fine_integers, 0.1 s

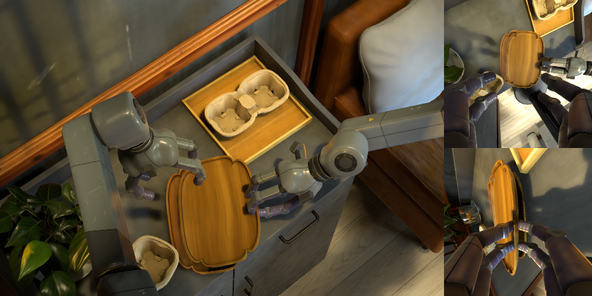R 627 2 859, 34 65 -68, -39 -56 -73, 0, tips 22 -11 175, 22 7 175, -22 6 174, -22 -12 175. L 711 170 1076, -14 -23 -96, -45 -85 27, 86, tips 22 53 176, 22 -52 176, -22 -52 176, -22 52 176. Camera 136 494 2431, 37 -29 -88, -62 -78 0
62739,249,85868,-22326,6522,-2039,0,2187,-1064,17519,2211,672,17464,-2211,571,17449,-2211,-1202,17484,71079,16975,107626,27950,-6878,-1138,8561,2211,5275,17629,2211,-5205,17585,-2211,-5205,17585,-2211,5207,17584

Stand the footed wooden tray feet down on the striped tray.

62707,69,85690,-22575,6166,-2605,0,2209,1456,16127,2211,-2716,15269,-2211,-2771,15402,-2211,2256,15410,71677,15797,105904,27616,-7404,-1030,8555,2211,5280,17630,2211,-5250,17616,-2211,-5250,17616,-2211,5253,17614
